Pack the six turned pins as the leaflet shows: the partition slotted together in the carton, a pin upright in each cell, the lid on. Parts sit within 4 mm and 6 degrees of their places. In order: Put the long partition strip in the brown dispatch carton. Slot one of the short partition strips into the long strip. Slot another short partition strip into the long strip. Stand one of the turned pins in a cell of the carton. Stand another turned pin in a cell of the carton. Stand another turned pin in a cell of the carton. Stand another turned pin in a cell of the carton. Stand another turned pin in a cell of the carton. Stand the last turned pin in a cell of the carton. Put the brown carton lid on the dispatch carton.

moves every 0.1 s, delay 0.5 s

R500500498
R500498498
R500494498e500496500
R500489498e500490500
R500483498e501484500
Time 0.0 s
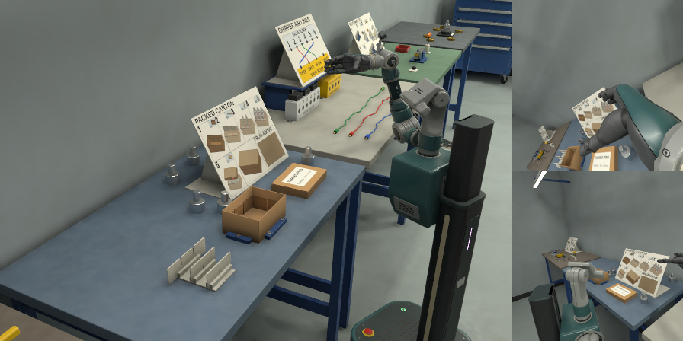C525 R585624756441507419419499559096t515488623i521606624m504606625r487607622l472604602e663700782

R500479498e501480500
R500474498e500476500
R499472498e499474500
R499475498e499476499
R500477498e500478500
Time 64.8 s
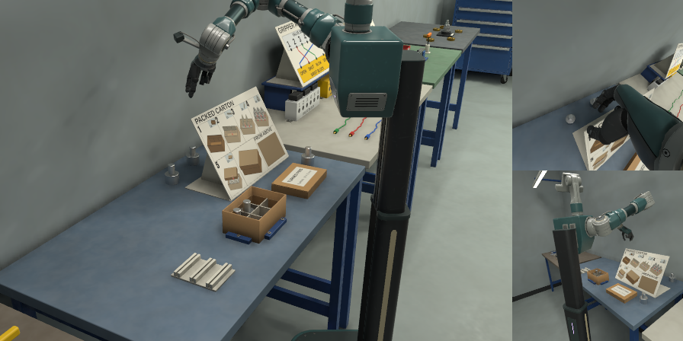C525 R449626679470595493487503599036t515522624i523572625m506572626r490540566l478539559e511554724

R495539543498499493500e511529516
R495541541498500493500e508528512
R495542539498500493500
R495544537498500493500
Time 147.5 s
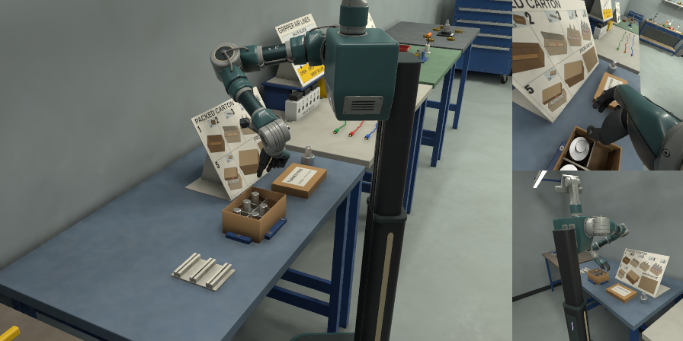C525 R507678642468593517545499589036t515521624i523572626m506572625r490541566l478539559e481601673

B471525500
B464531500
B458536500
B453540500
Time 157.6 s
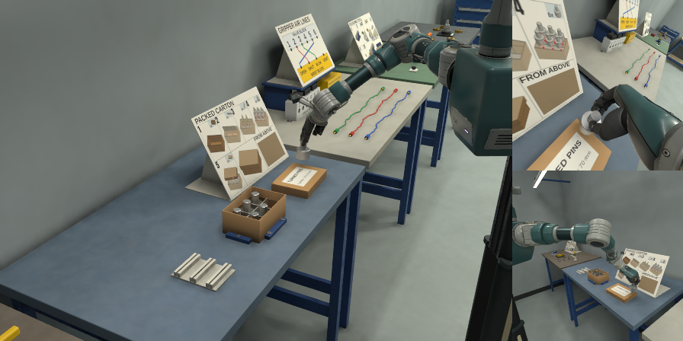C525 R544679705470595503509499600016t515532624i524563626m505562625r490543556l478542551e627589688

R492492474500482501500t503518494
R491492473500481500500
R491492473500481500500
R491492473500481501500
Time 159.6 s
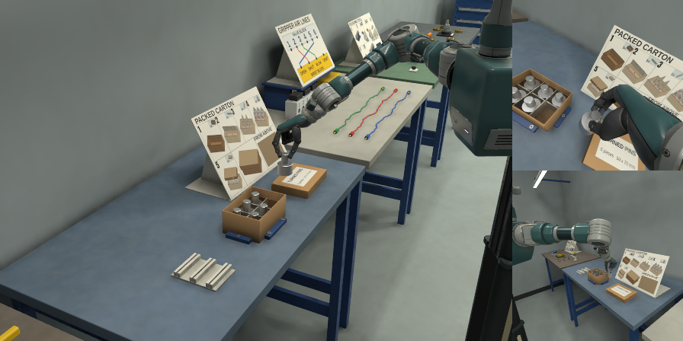C525 R524669652489596473406499533016t516532624i524563626m505562625r490543556l478542551e622588688

R490496471500483501500e474496493
R489497468501485501500e472498490
R490499467500489500500e473499489
R492502470e476499489
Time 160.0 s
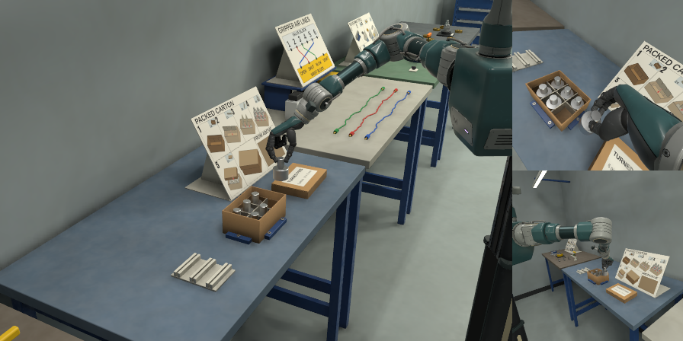C525 R519669642497596471400499507016t515531624i524563625m506563625r490543556l478542551e614587686

R495504478
R499505489500500501500
R501503496
R502501500
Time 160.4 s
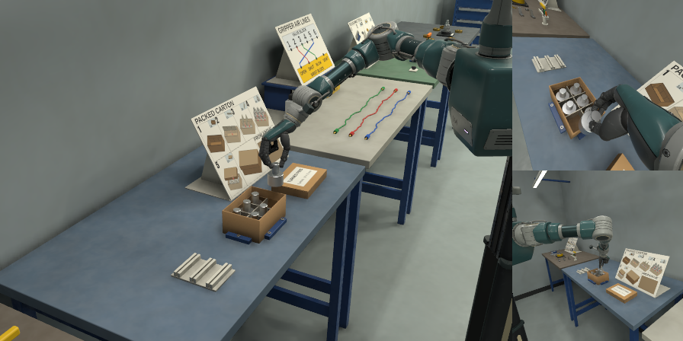C525 R515669630503596471401499486016t515531624i524563625m507563625r490543556l478542551e603586682

R502499499
hold
Rt503518494i498490497m499492497
hold
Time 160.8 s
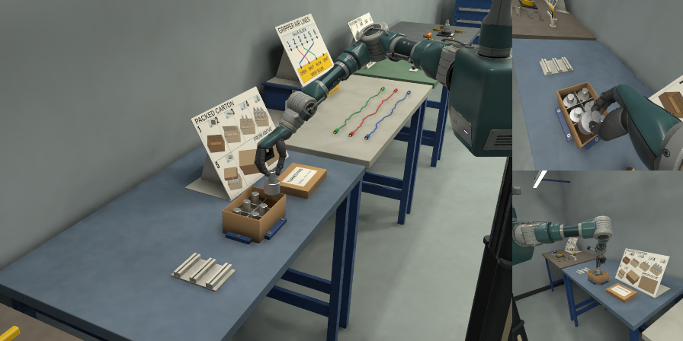C525 R513671625503596471401499484016t515531624i524563625m507563625r490543556l478542551e598586680

hold
hold
hold
hold
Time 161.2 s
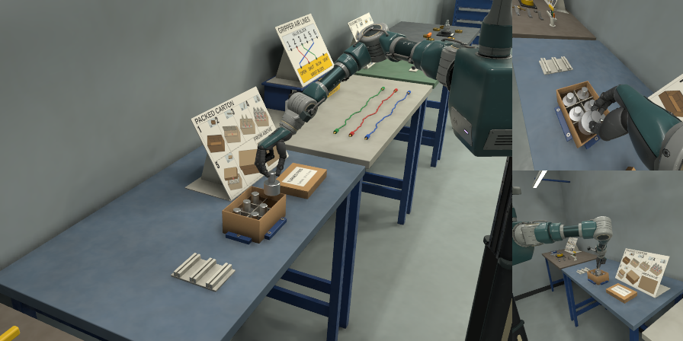C525 R513672625503596471401499484016t515531624i524563625m506563625r490543556l478542551e598586680

R502497497
hold
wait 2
R502508497502499501500
R503518496503499502500
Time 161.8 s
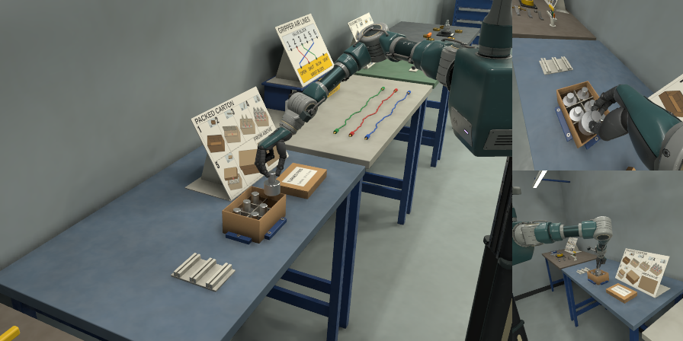C525 R513672625503596471401499484016t515531624i523563626m506562625r490543556l478542551e598586680

R503524496503499501500
R502523498
R502524499
R503526499
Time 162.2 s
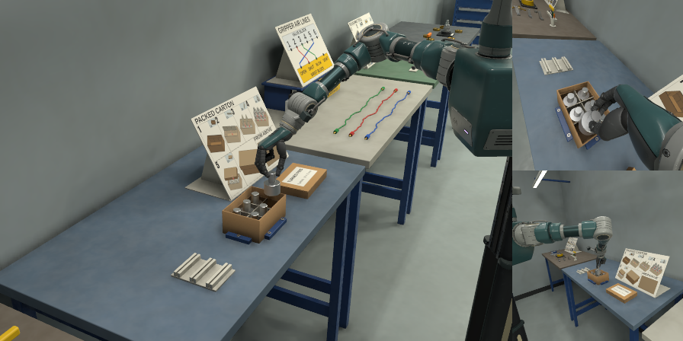C525 R513672625503596471401499484016t515531624i523563626m506562625r490543556l478542551e598587680

R502525499
R502524498t502513496i499492498m500495498
R502515498t501504499i500497499m500498499
R502506498t500499500i500501500m500501500
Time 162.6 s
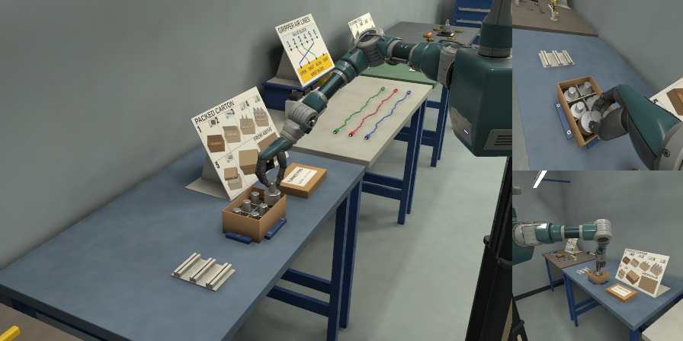C525 R513682624503596474401498483016t515531624i523563626m506562625r490543556l478542551e594592678

Rt500499500m500502500
Rt500499500i499502500m500502500
Rt500498500i500502500m500503500
Rt500496500i500505500m500504500r500499501l500499501
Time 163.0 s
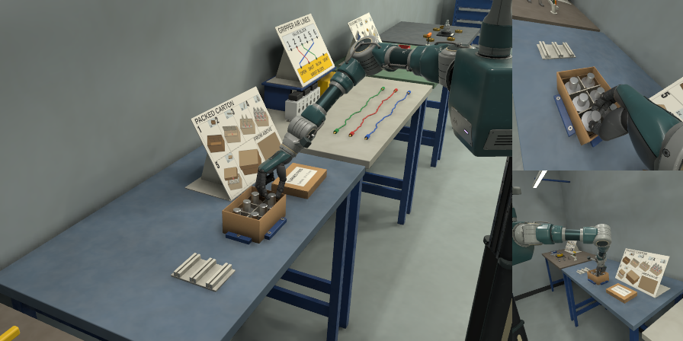C525 R513693624503596473401498483017t515531624i523563626m506562625r490543556l478542551e592598676

R502500499t500496500i500504500m500504500r500497503l500500503
Ri500502500r500498506l500499504
R503494499m501501500r500499504l501497504
R504484501t499499500r500500503l501498505e504489504
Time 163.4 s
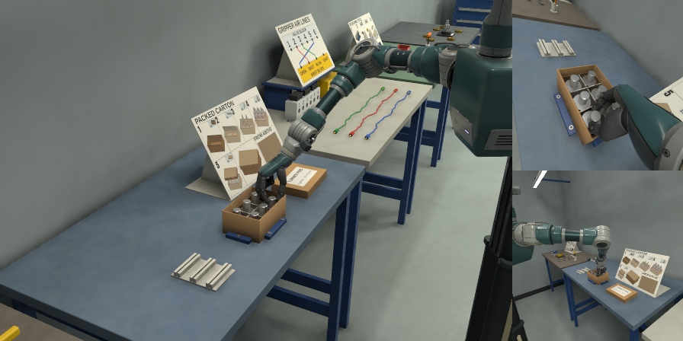C525 R513694624502596473401498483021t515529624i523565626m506564625r490543556l478542551e592598676

R509479512502504501500t499494500i500504499m500505500r500500502e514487510
R518483529504510501500t500489500i500510499m500511500r500500502e531492518
R525491544506514500500t500485500i500515500m500515500r500500502l500500502e542499521
R528497551507517499500r500500502e542501518
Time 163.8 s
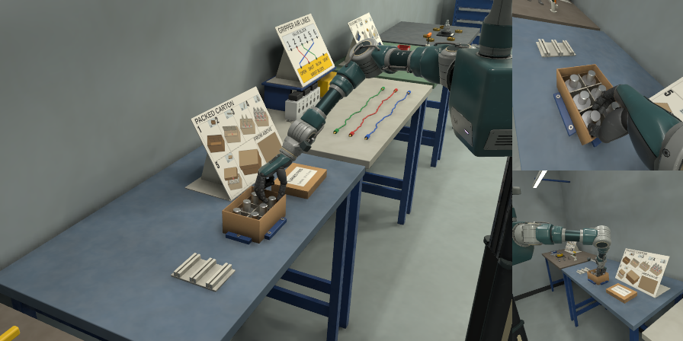C525 R513694624502596473401498483028t516526624i523569626m506569625r490540560l478541554e592597676

R526499551508518499500i500506500r500500502
R525501550508518499500t500498500r500500502
R526504550508518498500
R526505551508518498500
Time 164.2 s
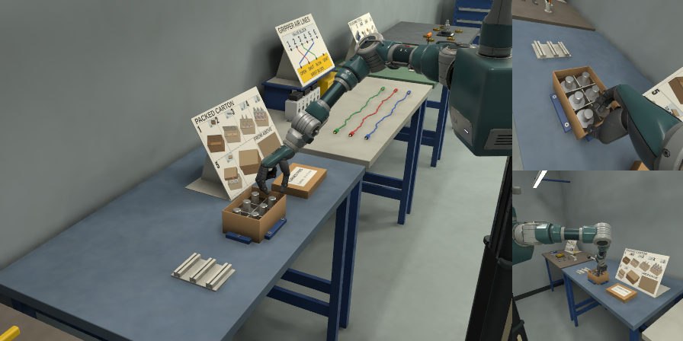C525 R517687632499597477400497492043t515518624i523575625m506576625r490540563l479539558e604594682

R526507551508518498500
R525509550507518497500
R522513543506515497500
R516516533
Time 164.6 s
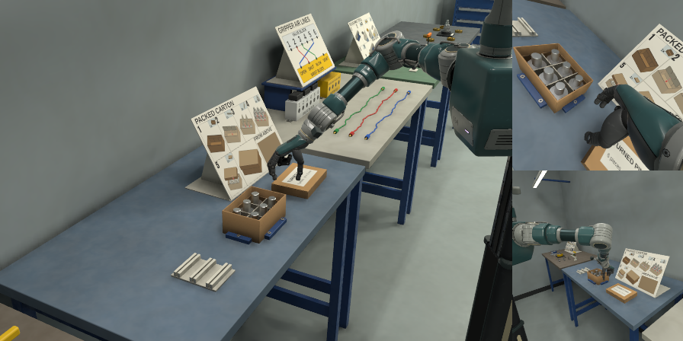C525 R528687654496599488401498517060t515509624i523584625m506584625r490540566l478539560e618593687

R510515519502503499500
R506511508
R502506500
R501503499
